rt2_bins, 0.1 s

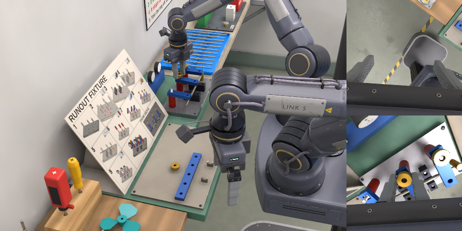R 520 -307 904, 0 0 -100, -48 -87 0, 27. L 209 415 1110, 0 0 -100, 42 -91 0, 110. Base. Camera 102 1078 1775, 25 -76 -59, -96 -28 -4

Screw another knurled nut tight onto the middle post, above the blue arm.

0 128 128 128 129 130 83 255 128 128 128 128 128 128 0 128 128 128
